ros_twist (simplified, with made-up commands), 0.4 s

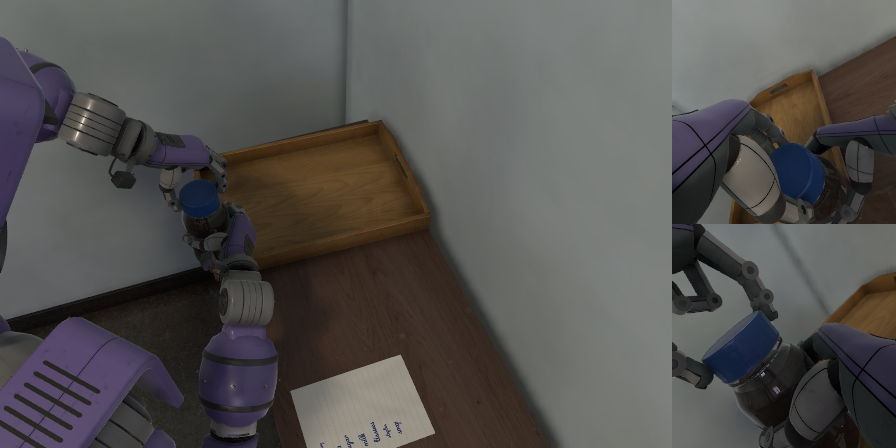R 465 -11 159, 11 93 -34, 99 -11 2, 66, tips 14 9 125, 20 93 127, 3 86 126, -13 89 121. L 466 -16 242, 0 2 -100, -86 51 1, 61, tips 19 -10 125, 24 -87 125, 5 -85 126, -10 -43 56. Camera 36 -485 933, 55 27 -79, 44 -90 0

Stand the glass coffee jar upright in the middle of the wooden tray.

right_twist: {linear: {x: 0.000, y: 0.000, z: 0.000}, angular: {x: 0.00, y: 0.00, z: 0.00}}
right_gripper: {position: 0.051}
right_thumb: {thumb_x: 0.000, thumb_y: 0.000, thumb_z: 0.000}
right_index: {index_x: 0.000, index_y: 0.000, index_z: 0.000}
right_middle: {middle_x: 0.000, middle_y: 0.000, middle_z: 0.000}
right_ring: {ring_x: 0.000, ring_y: 0.000, ring_z: 0.000}
left_twist: {linear: {x: 0.001, y: 0.000, z: 0.000}, angular: {x: 0.00, y: -0.01, z: -0.01}}
left_gripper: {position: 0.078}
left_thumb: {thumb_x: -0.003, thumb_y: 0.026, thumb_z: 0.000}
left_index: {index_x: 0.000, index_y: -0.026, index_z: 0.000}
left_middle: {middle_x: 0.002, middle_y: -0.025, middle_z: -0.001}
left_ring: {ring_x: 0.000, ring_y: 0.004, ring_z: 0.011}
